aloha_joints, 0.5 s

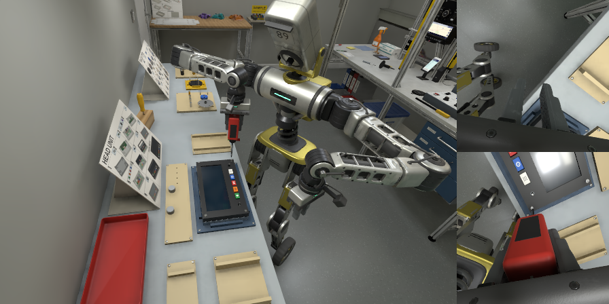R joints 108 40 -88 138 -70 89 57, 255 -112 1092, -1 0 -100, 66 -75 0, 42. L joints 88 69 -85 118 91 -94 -52, 379 290 1033, 0 0 -100, 98 -20 0, 21. Torso joints 471. Base. Camera 877 424 1645, -57 -51 -64, -70 72 5
[1.544, 1.204, -1.482, 2.056, 1.592, -1.632, -0.915, 0.19, 1.878, 0.701, -1.527, 2.411, -1.227, 1.558, 0.990, 0.38, 0.471, 0.000, 0.000, 0.000]

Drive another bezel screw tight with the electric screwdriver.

[1.543, 1.201, -1.483, 2.052, 1.591, -1.632, -0.916, 0.19, 1.827, 0.696, -1.574, 2.429, -1.311, 1.529, 1.003, 0.29, 0.471, 0.000, 0.000, 0.000]
